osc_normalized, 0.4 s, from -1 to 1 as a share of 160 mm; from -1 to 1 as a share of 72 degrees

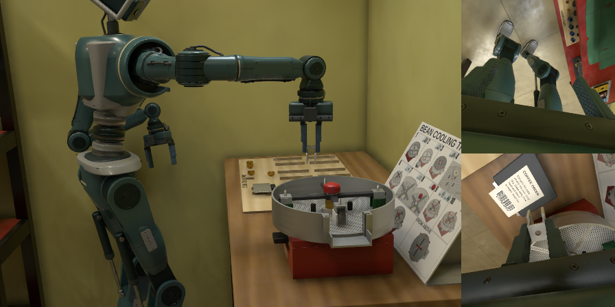R 315 -640 225, -1 0 -100, 73 -68 -1, 23. L 227 156 37, 0 -24 -97, 44 -87 22, 110. Base. Camera -550 -1676 549, 50 83 -24, 85 -52 -5

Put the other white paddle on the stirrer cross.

[-0.217, -0.509, -0.002, 0.004, 0.000, 0.141, 0.81, 0.000, 0.000, 0.000, 0.000, 0.000, 0.000, -1.00, 0.000, 0.000, 0.000]
